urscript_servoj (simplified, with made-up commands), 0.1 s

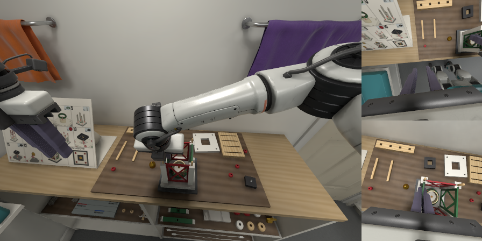R joints 106 -3 -106 98 -99 75 -77, 432 80 968, 37 0 -93, 0 -100 0, 3. L joints 115 78 -89 122 -72 108 -129, 333 344 1096, 0 0 -100, 6 -100 0, 31. Torso joints 397. Base. Head 4 40. Camera 155 7 1375, 76 6 -64, 8 -100 0
right: servoj([1.8425, -0.0516, -1.8533, 1.7090, -1.7220, 1.3155, -1.3508])
right: rq_move(249)
left: servoj([1.9994, 1.3554, -1.5561, 2.1325, -1.2485, 1.8856, -2.2527])
left: rq_move(194)
set_torso([0.397])
set_base([0.000, 0.000, 0.0000])
set_head([0.0766, 0.6997])

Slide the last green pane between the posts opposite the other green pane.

right: servoj([1.8303, -0.0554, -1.8655, 1.7068, -1.7357, 1.3062, -1.3437])
right: rq_move(255)
left: servoj([1.9988, 1.3550, -1.5566, 2.1314, -1.2490, 1.8852, -2.2537])
set_base([0.000, 0.000, -0.0001])
set_head([0.0782, 0.6995])
